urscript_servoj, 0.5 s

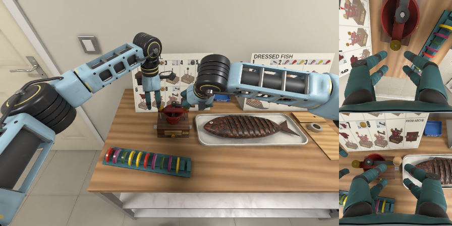R joints 99 38 -90 114 -114 84 -13, 526 -97 208, 54 0 -84, 0 -100 0, 35, tips 19 -26 131, 19 26 131, -19 26 131, -19 -26 131. L joints 90 14 -78 63 -96 101 -121, 562 66 176, -1 0 -100, -99 -17 1, 33, tips 19 25 131, 19 -25 131, -19 -25 131, -19 25 131. Torso joints 714. Base. Head 0 46. Camera 136 -1 555, 69 0 -72, 0 -100 0
servoj([1.7235, 0.6687, -1.5645, 1.9896, -1.9839, 1.4748, -0.2318]) # right
rq_move(174) # right
set_thumb([0.019, -0.026, 0.131]) # right
set_index([0.019, 0.026, 0.131]) # right
set_middle([-0.019, 0.026, 0.131]) # right
set_ring([-0.019, -0.026, 0.131]) # right
servoj([1.5622, 0.2381, -1.3578, 1.1060, -1.6726, 1.7606, -2.1155]) # left
rq_move(179) # left
set_thumb([0.019, 0.025, 0.131]) # left
set_index([0.019, -0.025, 0.131]) # left
set_middle([-0.019, -0.025, 0.131]) # left
set_ring([-0.019, 0.025, 0.131]) # left
set_torso([0.714])
set_base([0.000, 0.000, 0.0000])
set_head([-0.0011, 0.8016])

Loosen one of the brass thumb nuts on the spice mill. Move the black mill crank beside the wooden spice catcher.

servoj([1.7230, 0.6693, -1.5644, 1.9892, -1.9837, 1.4736, -0.2326]) # right
rq_move(173) # right
servoj([1.5553, 0.2305, -1.3639, 1.0979, -1.6812, 1.7427, -2.1197]) # left
set_base([0.000, 0.000, -0.0001])
